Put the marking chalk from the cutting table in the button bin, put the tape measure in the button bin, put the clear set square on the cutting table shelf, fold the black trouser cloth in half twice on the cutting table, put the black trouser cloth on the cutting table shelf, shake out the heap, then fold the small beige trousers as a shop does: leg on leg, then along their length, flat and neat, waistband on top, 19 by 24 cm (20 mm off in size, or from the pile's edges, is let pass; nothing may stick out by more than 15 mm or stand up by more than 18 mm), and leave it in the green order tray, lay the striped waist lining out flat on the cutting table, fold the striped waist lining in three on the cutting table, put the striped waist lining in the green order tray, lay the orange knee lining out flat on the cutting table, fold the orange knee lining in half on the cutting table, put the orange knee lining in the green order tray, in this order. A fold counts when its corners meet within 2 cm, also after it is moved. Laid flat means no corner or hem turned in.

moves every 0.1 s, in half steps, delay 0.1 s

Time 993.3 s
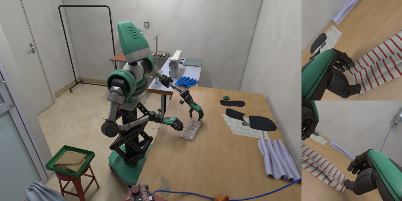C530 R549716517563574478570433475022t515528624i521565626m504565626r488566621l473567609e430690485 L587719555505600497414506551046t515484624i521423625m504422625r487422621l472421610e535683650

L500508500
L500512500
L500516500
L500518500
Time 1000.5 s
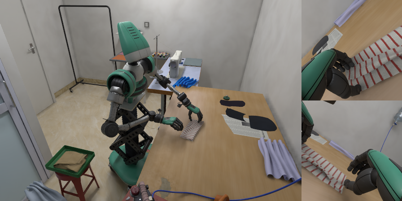C530 R549716517563574478570433475022t515528624i521565626m504565626r488566621l473567609e430690485 L587725555514599491415516551045t515484624i521424625m504424625r487423621l473420610e531686653

L505484491503500506500t500496500i500505500r500505500e517490488
L505488487505500506500t500496500i500505500m500505500r500505500l500503500
L506490483505500506500t500496500i500505500m500505500r500505500l500503500
L506492483503500506500t500496500i500505500r500505500
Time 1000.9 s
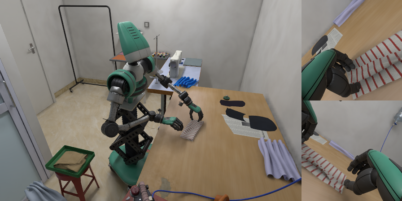C530 R549716517563574478570433475022t515528624i521565626m504565626r488566621l473567609e430690485 L588722554510599494415512551035t515479624i521430625m504429625r487429621l472423610e534684650

L506492483503500506500t500496500i500505500m500505500r500505500l500503500
L506492483503500506500t500496500i500505500m500505500r500505500l500504500
L508494485502500504500t500496500i500505500r500505500
L510498485502500504500t500496500i500505500m500505500r500505500l500504500
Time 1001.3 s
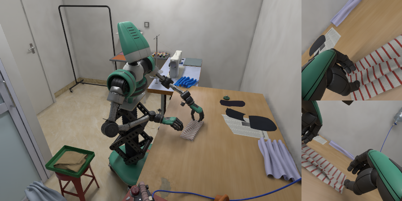C530 R549716517563574478570433475022t515528624i521565626m504565626r488566621l473567609e430690485 L589720550506600496414507551024t515475624i521436626m504435625r487435621l472427610e536683645

L510500485502500504500t500495500i500506500m500505500r500505500l500505500
L510502483502500504500t500495500i500506500m500505500r500505500l500505500
L510500483502500504500t500495500i500506500m500505500r500505500l500506500
L510500485502500504500t500495500i500506500m500505500r500505500l500506499
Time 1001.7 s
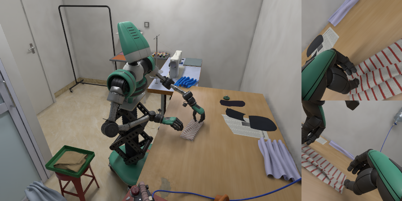C530 R549716517563574478570433475022t515528624i521565626m504565626r488566621l473567609e430690485 L591720547503600498414503551013t515470624i521442626m504441625r487441621l472432610e538683640

L509500489t500495500i500506500m500505500r500505500l500506499
L505500491t500495500m500505500r500505500l500506500
L503500494500500500500t500495500m500504500
Lt500495500l500505500
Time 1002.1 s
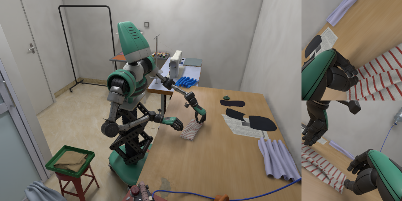C530 R549716517563574478570433475022t515528624i521565626m504565626r488566621l473567609e430690485 L593720544501600499414501551001t515464625i521449626m504447625r487447622l472440609e539682636

Lt500495500l501506500
Lt500497499i500502499
Lt501488495i499507497m500503498
L498504502t501487495i499508497m500504498
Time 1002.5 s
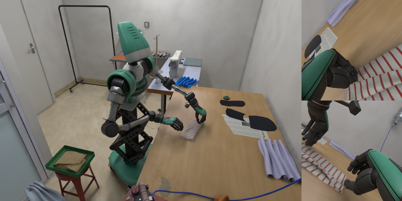C530 R549716517563574478570433475022t515528624i521565626m504565626r488566621l473567609e430690485 L593720544501600499414501551000t515460625i521449626m504449625r487449622l472446609e539682635

L498510502t500495499i500503499m500501500
L500514500t501498499i500503499
L500514500
L500512500
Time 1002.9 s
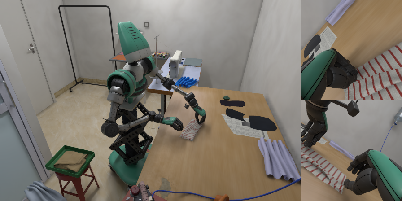C530 R549716517563574478570433475022t515528624i521565626m504565626r488566621l473567609e430690485 L593722544501600499414501551000t515459624i521449626m504450625r487449622l473447609e538682636

L500512500
hold
Lt501487495i499511496m500503498r500504500l500504500
Lt503477490i498516493m500506497
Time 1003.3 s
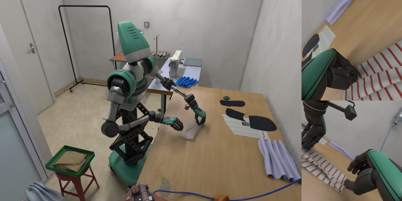C530 R549716517563574478570433475022t515528624i521565626m504565626r488566621l473567609e430690485 L593725544501600500414501551000t515459624i521449626m504451625r487449622l473447609e538683636

Lt504473488i498518492m501507497
L500500500t504475488m501506497
Lt504477489
hold
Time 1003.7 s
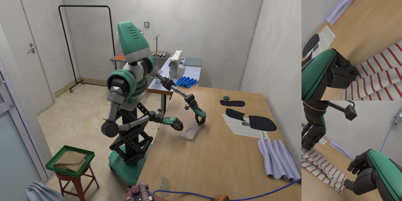C530 R549716517563574478570433475022t515528624i521565626m504565626r488566621l473567609e430690485 L593725544501600499414501551000t514455622i522451625m505451625r487453622l473451609e538683636

Lm500507496
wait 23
L500502500
L500504500
hold
hold
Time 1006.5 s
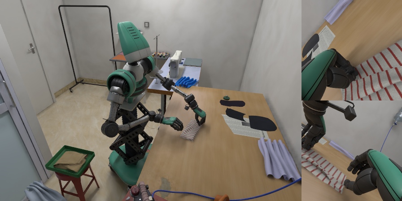C530 R549716517563574478570433475022t515528624i521565626m504565626r488566621l473567609e430690485 L593725544501600499414501551000t514454622i522451625m504452625r487453622l473451609e538683635

hold
L500502500
hold
hold
L498500500
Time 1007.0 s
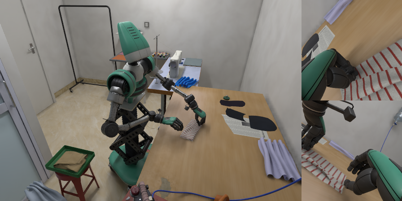C530 R549716517563574478570433475022t515528624i521565626m504565626r488566621l473567609e430690485 L593726544501600499414501551000t514454622i522451625m504452625r487453622l473451609e538683635

hold
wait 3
L500502500
hold
hold
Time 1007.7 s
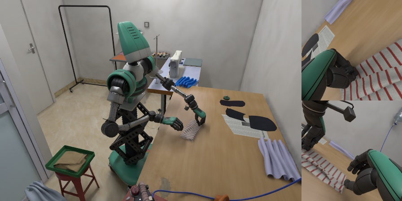C530 R549716517563574478570433475022t515528624i521565626m504565626r488566621l473567609e430690485 L593726544501600499414501551000t514454622i522451625m504452625r487453622l473451609e537683635

hold
L500500500
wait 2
L500502500
hold
L500502500
hold
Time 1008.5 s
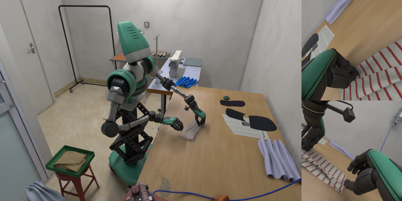C530 R549716517563574478570433475022t515528624i521565626m504565626r488566621l473567609e430690485 L593727544501600499414501551000t514455622i522451625m504452625r487453622l473451609e537683635

hold
L500502500
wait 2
L500502502
L498502502t504482491i498513494m501503497r500497500l499498500
L496502502t503498498i499499499m500492501r500489501l498490501
L494502505t502515501i501486500m500486501r500485501l498483501
L494504505t501520502i500484501m500484501r500485500l500482500
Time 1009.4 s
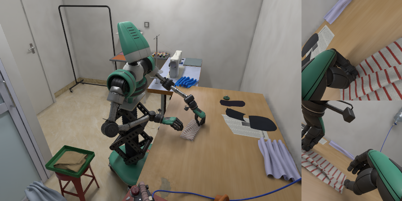C530 R549716517563574478570433475022t515528624i521565626m504565626r488566621l473567609e430690485 L593727544501600499414502551000t514455622i521448626m504448625r487447622l471446610e537683636

L494504505i500484500m500484500r501491499l501489499
L494502505i499485499m500486500r500492499l501494499
L496504504t500505501i499488499m500490500l501497499
L496502504i499490500
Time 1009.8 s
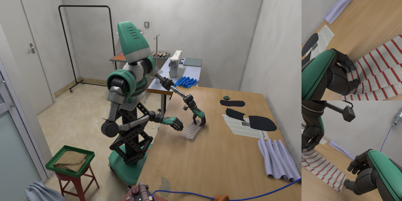C530 R549716517563574478570433475022t515528624i521565626m504565626r488566621l473567609e430690485 L591727545501600499414502551025t515472624i521432624m504430624r488434621l472431609e537684637

L496502504t500505501
L496504504t500497500i500496501
L496504504t501490498i501503500m500502500r500501500l500501500
L494504505t502482495i500508499m500505499
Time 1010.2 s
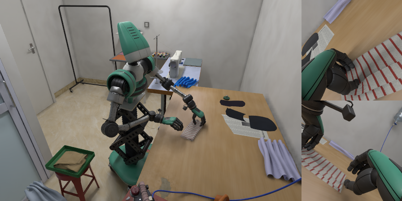C530 R549716517563574478570433475022t515528624i521565626m504565626r488566621l473567609e430690485 L590727546501600499414501551029t515471624i520427624m504426625r487431621l472430609e536684638

Lt502478492i500512498m500507499
Lt501486495i500508499
L500500500t500498500i500503500r500501500l500501500
Lt499507504i500498501m500500501r500502500l500502500
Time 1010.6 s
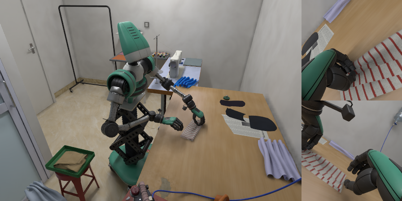C530 R549716517563574478570433475022t515528624i521565626m504565626r488566621l473567609e430690485 L590727546501600499414501551001t517451618i521437623m504433623r487432621l472430609e536684638

Lt499509504i500497501r500503500l500503500
Lt499507503
Lt499505502r500502500l500502500
Lt500504502i500498501
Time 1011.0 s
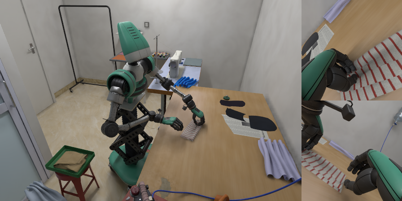C530 R549716517563574478570433475022t515528624i521565626m504565626r488566621l473567609e430690485 L590727546501600499414501551011t515460622i521435624m504433624r487436621l472433609e536684638

Lt500504501
Li500498501m500500501r500501500l500501500
Lt500503501
hold
Lt500502501i500498500
Ll500501500
Lt500503500i500498500m500499500r500500501l500500501
L498502502t500511502i500493501m500494501r500493501l500494501
L496502502t500521502i500487501m500487501r500485501l500486501
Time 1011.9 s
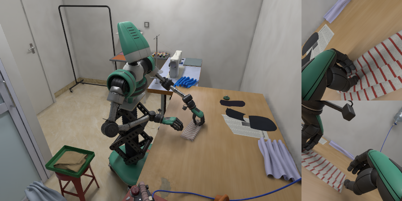C530 R549716517563574478570433475022t515528624i521565626m504565626r488566621l473567609e430690485 L590727546501600499414501551015t515463623i521433625m504433625r487437621l472435609e536684638

L494502503t500524501i500485501m500484501r500481500l501485500
L494504505500500502500t500523500i500489500m500486500l501488499
L496504504t500520499i500491500m500490499r500492499l501491499
L496504504t500515498i501492499m500493499l500494499
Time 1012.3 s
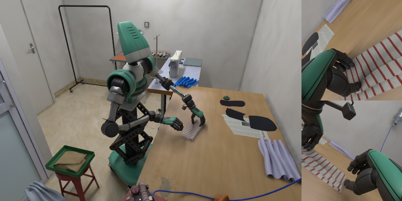C530 R549716517563574478570433475022t515528624i521565626m504565626r488566621l473567609e430690485 L589726546501600499414501551047t515483625i521421626m504419626r487419622l473420610e536685639

Lt500510498i501494499m499495499
L496502502i501495500
L496502502t499496500i500502500m500500501r500504500l500503500
L496500504t500481501i499510500m500505501r500505500l500505500
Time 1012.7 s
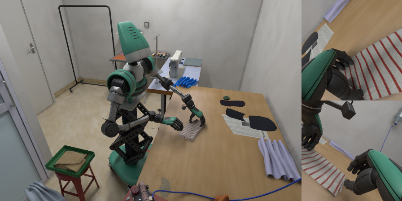C530 R549716517563574478570433475022t515528624i521565626m504565626r488566621l473567609e430690485 L588727547501600499414501551067t516497623i521415625m504413624r487416621l473414609e535685640

L496500504t501470499i499516499m501509500
L494502503502500502500t502472497i499515499m500509499r500503500
L494502503t501483497i500511499m500509499r500506500l500506500
Lt500495499i500507499m500509500r500510500l500510500
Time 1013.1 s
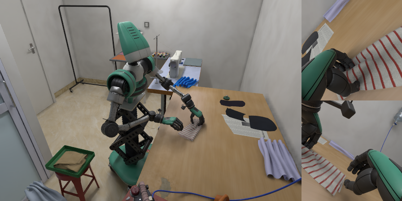C530 R549716517563574478570433475022t515528624i521565626m504565626r488566621l473567609e430690485 L587727548500600500414500551033t516472623i520428624m504420625r487421621l473419609e535685640

Lt499504501i500504500r500511500l500511500
L498500500t499506502r500509500l500508500
Lt499506502m500503501r500506500l500505500
Lt500505502i501500501l500504500
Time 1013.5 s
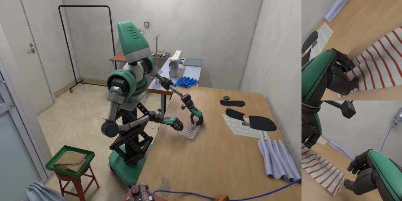C530 R549716517563574478570433475022t515528624i521565626m504565626r488566621l473567609e430690485 L586727548500600500414500551023t516469622i520434624m504428624r487432622l472430609e535685641

Lr500502500
Lm500502500r500502500l500503500
Lt500501500r500503500
Li500501500m500502500l500502500
hold
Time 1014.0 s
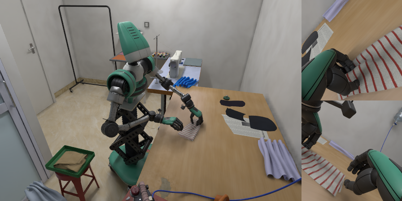C530 R549716517563574478570433475022t515528624i521565626m504565626r488566621l473567609e430690485 L586727548500600500414500551026t516474624i521435625m504430625r487436622l472435609e535685641

hold
L502500500500500502500
L504496498502500504500i500499500r500498500l500498500
L504488498t499502500i500496500m500499500r500495500l500495500
L504478498500500500500i500495500r500492500l500492500e510490501
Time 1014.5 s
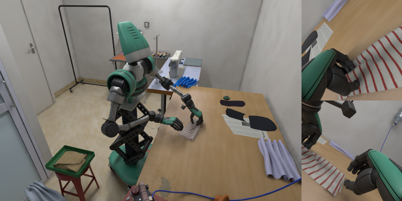C530 R549716517563574478570433475022t515528624i521565626m504565626r488566621l473567609e430690485 L587726548499600501414499551025t516474624i521436625m504432625r487438622l472436609e536685640

L502472500498500496500e509490509
L500468502495500492500m500499500
L498468502495500492500
L498470500495500492500
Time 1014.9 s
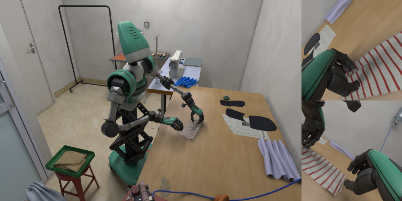C530 R549716517563574478570433475022t515528624i521565626m504565626r488566621l473567609e430690485 L587721548501600499414501551030t515476624i521431625m504431625r487430622l472428609e537683641

L498476500497500494500
L500482500498500496500
hold
hold
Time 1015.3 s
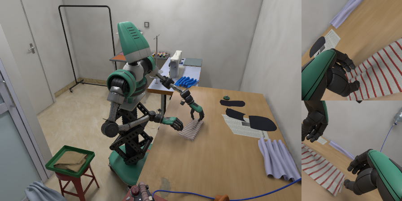C530 R549716517563574478570433475022t515528624i521565626m504565626r488566621l473567609e430690485 L587716548506600497414507551030t515476624i521431625m504430625r487430622l472428609e537683643

hold
R504498498501500506500t500495500i500505500m500505500r500505500l500505500 L502500502t500507500i500493500m500494500r500493500l500493500
R508498495503498514500t500490500i500511500m500510500r500510500l500511500 L505500506500502500500t500509500i500491500m500491500r500491500l501492500
R513498493506498519500t500489500i500512500m500511500r500511500l500512500 L507500507500504500500l500493500
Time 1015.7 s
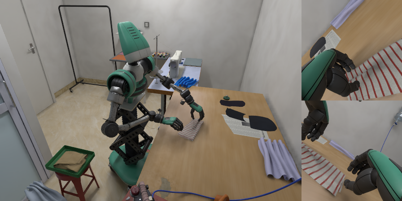C530 R549716517563574478570433475022t515528624i521565626m504565626r488566621l473567609e431690485 L587716548506600496414507551031t515476624i521430625m504430625r487430622l472428609e537683643

R519498490509498525500t500492500r500508500 L509500509500504502500l500496500
R521498490509496527500 L511500511500504502500
R519498490509496527500 L511500511502504500500
R519502488509496527500 L509502509502504502500
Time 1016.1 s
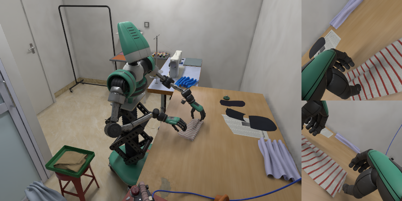C530 R552716515551584483580446473044t515517625i521577626m504576626r488577621l472579609e437689482 L589716549505600497416506553048t515484624i521422625m504421625r487421622l472419609e538682644

R519504490509496527500 L509502509500504502500
R521508490509496527500 L509502507500504502500
R521512490509496529500 L507504507
R521514490507496527500 L505504508502502502500
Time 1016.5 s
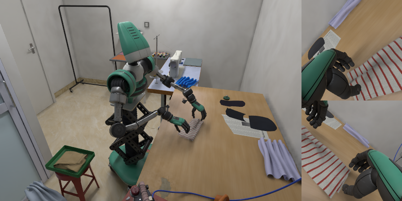C530 R556718513531595490590468472046t515517625i521577626m504577626r488578621l472580609e445688480 L591716551504600497418505556048t515485624i521422625m504421625r487421622l472419609e538681646

R521514492507496527500 L505504508
R519516494507496525500 L505502506500504502500
R515518494506496521500 L504502504
R508520495
